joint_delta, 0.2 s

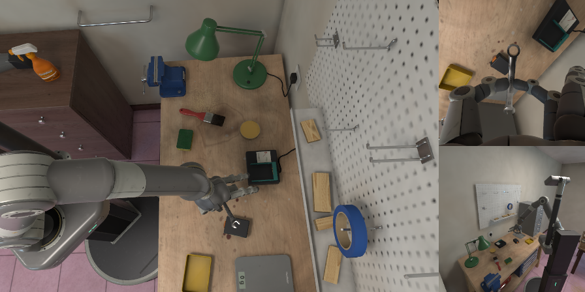R joints -50 29 6 116 -32 24 -1, 406 439 234, 25 16 -96, 28 93 23, 6, tips 0 -17 157, 30 116 164, 0 12 160, -30 117 163. Torso joints 970. Camera 537 329 1281, -25 23 -94, 74 67 -4

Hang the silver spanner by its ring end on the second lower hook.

R479484479483522512565494t500503499i500504496m500496499r500500500
